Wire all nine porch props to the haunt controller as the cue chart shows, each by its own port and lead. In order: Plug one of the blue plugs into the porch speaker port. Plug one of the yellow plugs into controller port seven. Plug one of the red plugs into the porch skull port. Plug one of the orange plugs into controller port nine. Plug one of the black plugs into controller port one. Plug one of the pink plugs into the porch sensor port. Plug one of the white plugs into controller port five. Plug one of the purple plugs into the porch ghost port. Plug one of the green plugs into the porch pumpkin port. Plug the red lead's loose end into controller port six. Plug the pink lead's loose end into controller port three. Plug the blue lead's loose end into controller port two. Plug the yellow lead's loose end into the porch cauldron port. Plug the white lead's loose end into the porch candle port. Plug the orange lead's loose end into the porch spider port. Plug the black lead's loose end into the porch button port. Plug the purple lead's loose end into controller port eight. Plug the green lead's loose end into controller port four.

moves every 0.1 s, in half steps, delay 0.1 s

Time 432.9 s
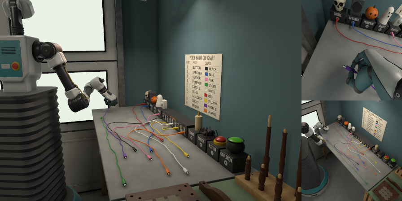C511 R421598679488594533599514496001t518535606i519557608m507545562r490543556l478542551e387571587

R542496489505540516500
R542494489504538514500
R542496489504538514500
R542496489504540514500
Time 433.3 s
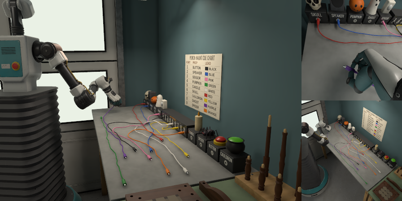C511 R428598678487592538594524474001t518535606i519557608m507545562r490543556l478542551e396566588

R541496487507540515500
R541494487507540515500
R541494487505538513500
R544496488504538514500
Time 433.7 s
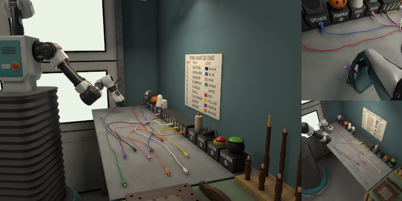C511 R437598676490589545581534452001t518535606i519557608m507545562r490543556l478542551e405560588

R544496488504538514500
R539496491504534514500
R528496492503526510500
R516496495503514505500
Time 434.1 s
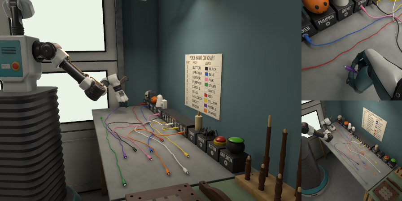C511 R446597674493586550560543433001t518535606i519557608m507545562r490543556l478542551e412553588

R505496497501506502500
hold
hold
hold
B499498500
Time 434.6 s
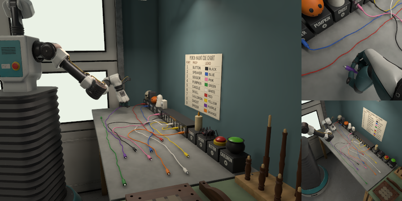C511 R448597673494586551557545431001t518535606i519557608m507545562r490543556l478542551e414552589

B495493501
Rt502504498i500496498 B489486501
B483478502
B479473502
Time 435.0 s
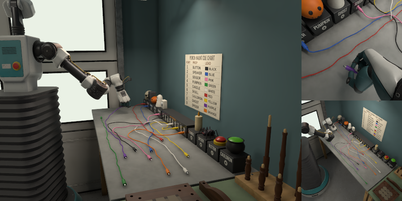C511 R451597671494586550557544431001t518535606i519557608m507545562r490543556l478542551e417552586

R501496495 B477470503
B476470503
B478472503
B481476502
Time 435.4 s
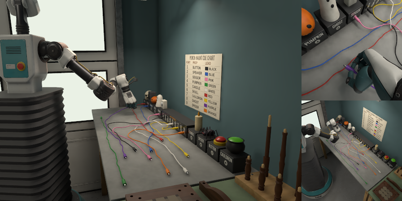C511 R461597661494586551557545431001t519535606i519557608m507545562r490543556l478542551e428551577

B487482501
B492490501
hold
hold
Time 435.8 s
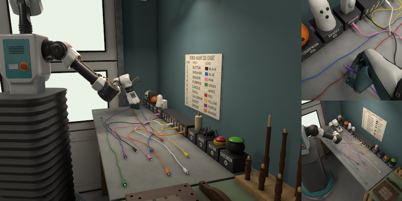C511 R468597655493586551558545432001t519535606i518557608m507545562r490543556l478542551e435552571

hold
hold
hold
hold
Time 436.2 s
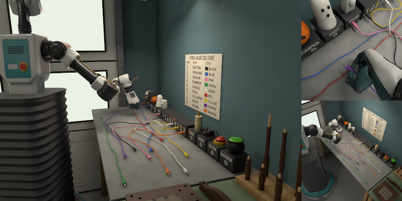C511 R467597656493586551558544432001t519535606i518557608m507545562r490543556l478542551e435552571

hold
hold
R512500493500512500500
R527506484501526502500
